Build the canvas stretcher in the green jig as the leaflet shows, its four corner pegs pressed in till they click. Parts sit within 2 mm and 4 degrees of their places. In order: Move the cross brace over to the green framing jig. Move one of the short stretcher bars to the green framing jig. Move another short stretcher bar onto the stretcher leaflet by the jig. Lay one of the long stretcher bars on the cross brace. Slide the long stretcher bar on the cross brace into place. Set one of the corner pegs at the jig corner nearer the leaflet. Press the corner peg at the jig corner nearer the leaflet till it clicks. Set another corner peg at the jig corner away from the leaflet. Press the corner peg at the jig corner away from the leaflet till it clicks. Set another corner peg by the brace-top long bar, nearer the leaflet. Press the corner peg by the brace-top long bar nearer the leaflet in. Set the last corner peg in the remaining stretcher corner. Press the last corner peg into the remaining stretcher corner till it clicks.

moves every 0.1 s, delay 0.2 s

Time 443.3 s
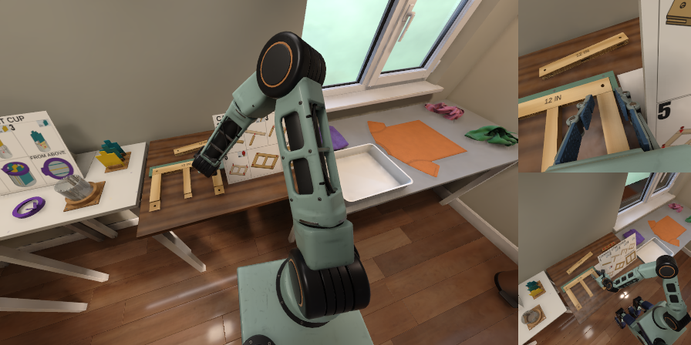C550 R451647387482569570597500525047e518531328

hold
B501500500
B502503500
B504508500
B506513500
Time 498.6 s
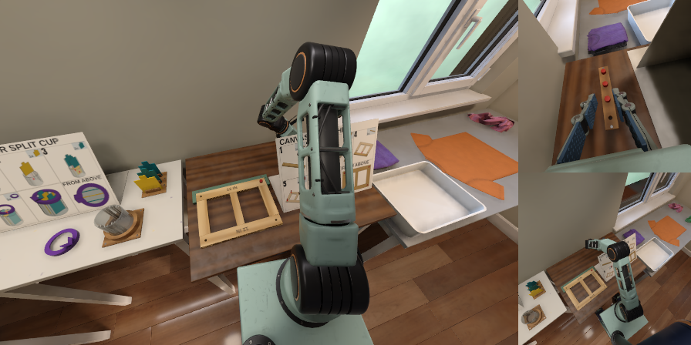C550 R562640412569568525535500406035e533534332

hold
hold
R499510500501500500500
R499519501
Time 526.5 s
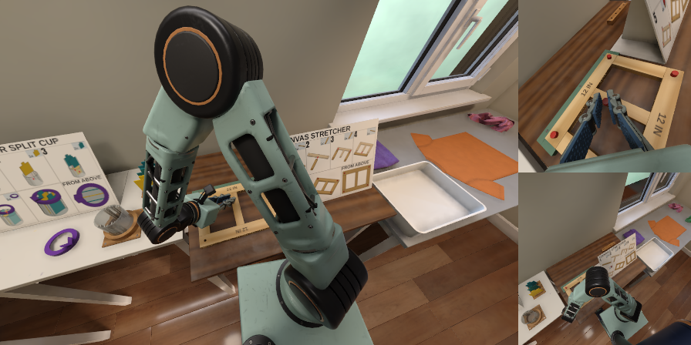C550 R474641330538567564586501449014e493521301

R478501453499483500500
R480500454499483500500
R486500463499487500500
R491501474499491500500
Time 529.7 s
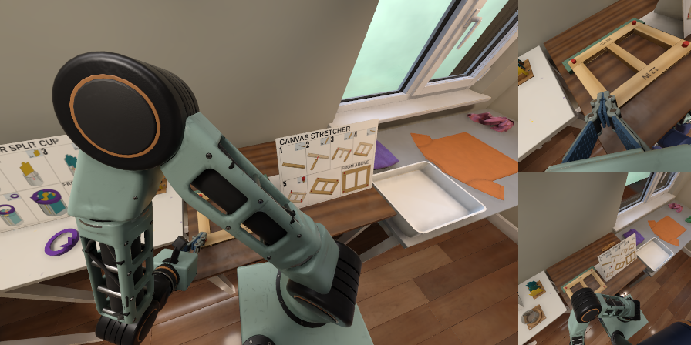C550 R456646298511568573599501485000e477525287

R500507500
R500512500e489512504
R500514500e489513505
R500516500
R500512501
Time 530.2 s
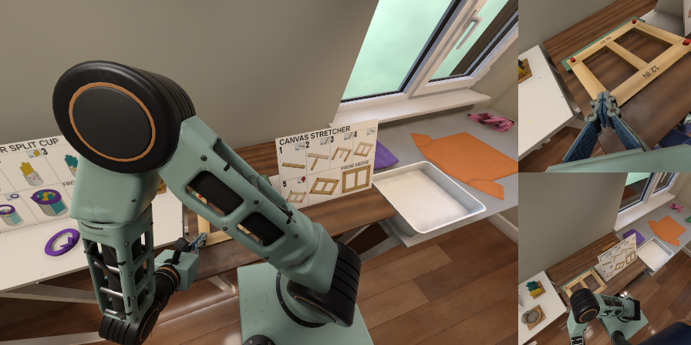C550 R456648298511567573599501485000e474528287

R500512501
hold
hold
R500505501
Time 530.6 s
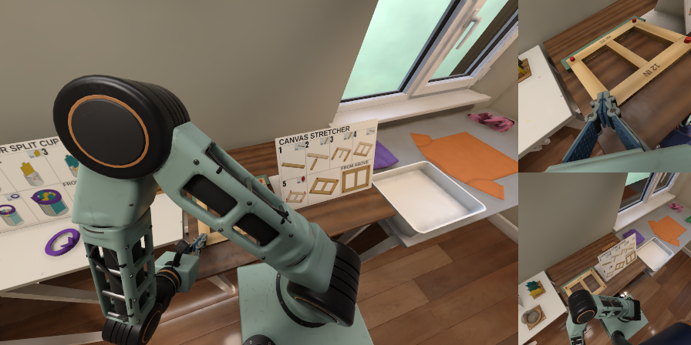C550 R456649298510566574599501485000e472530287

R500497501497500500540
R500482500498500500540
R500466497500500500540
R498457488500500500540
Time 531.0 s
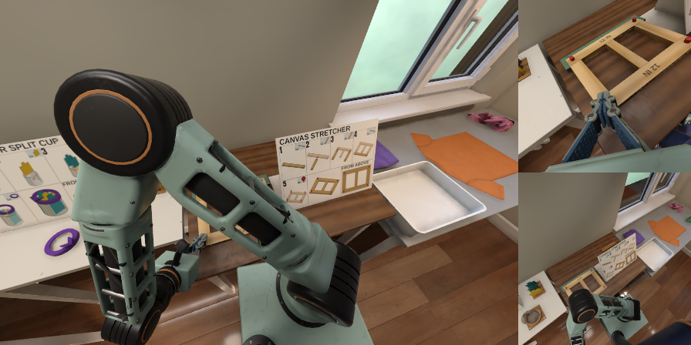C550 R456648298510567573599501485000e474528287

R496455479500500500540
R495455474501500500530
R495459474
R496468479
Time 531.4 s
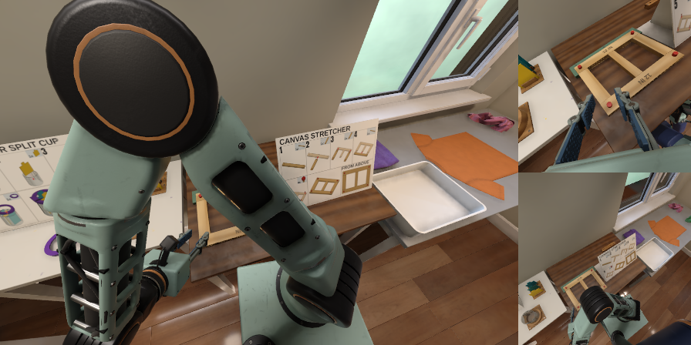C550 R456631293510568573599501486050e487516282

R497477485
R498488492
hold
hold
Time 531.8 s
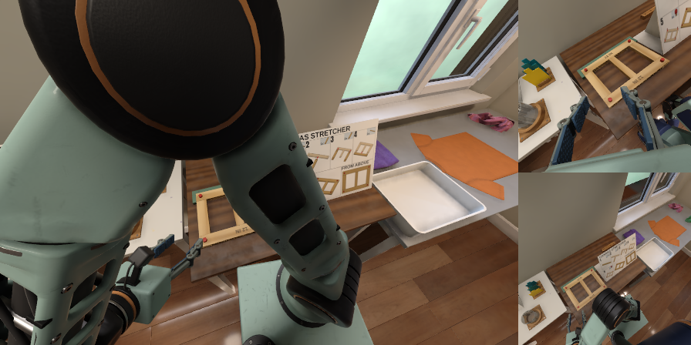C550 R454617283510568573599501486070e495510276

hold
hold
hold
hold
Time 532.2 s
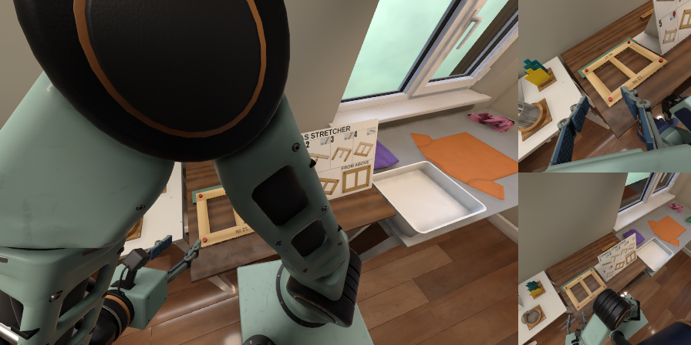C550 R454616283510567573599500486070e495510276

hold
hold
hold
hold
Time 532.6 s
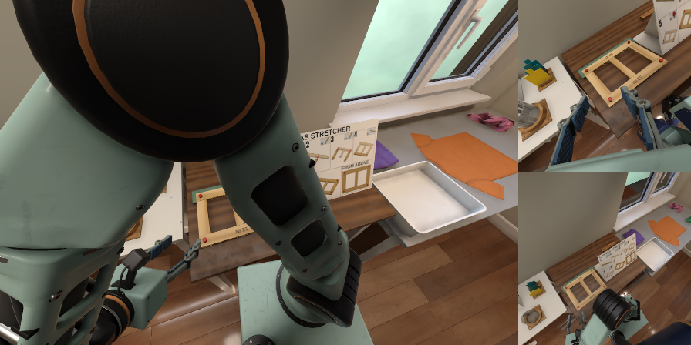C550 R454616283510567573599501486070e495510276

hold
hold
hold
hold
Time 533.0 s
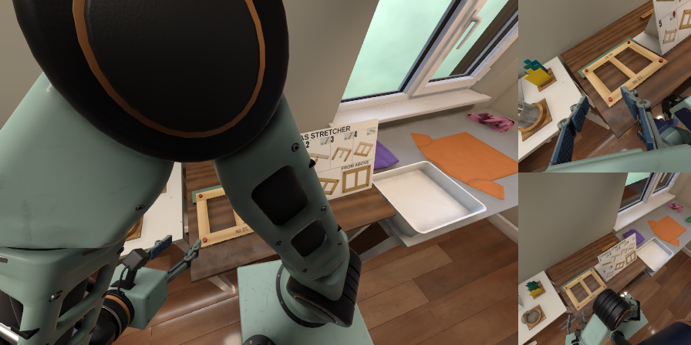C550 R454616283510567573599501486070e495510276

done
